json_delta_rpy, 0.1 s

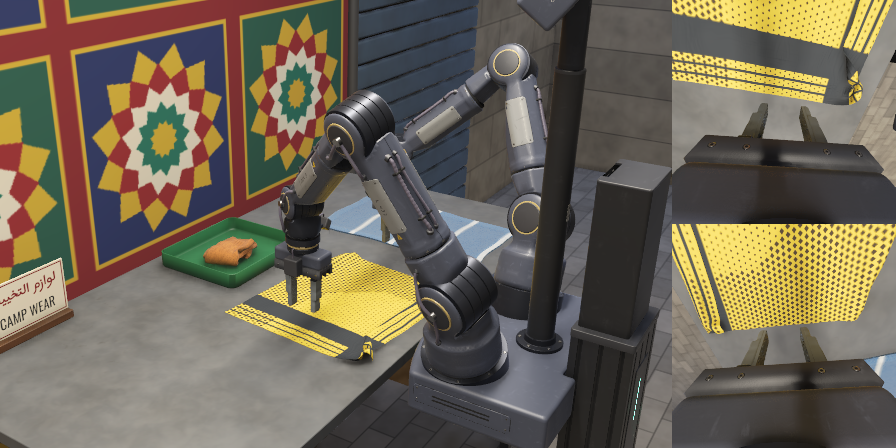R 421 -228 895, -1 1 -100, 99 -11 -1, 46. L 419 155 897, 0 0 -100, -100 0 0, 46. Base. Camera -469 1388 1714, 51 -77 -39, -83 -55 1

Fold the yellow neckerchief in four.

{"right": {"position": {"x": 1.3, "y": -0.2, "z": -0.1}, "rotation": {"roll": -0.1, "pitch": 0.0, "yaw": 0.7}}, "left": {"position": {"x": 1.6, "y": -0.3, "z": 0.0}, "rotation": {"roll": 0.2, "pitch": 0.0, "yaw": 0.0}}}
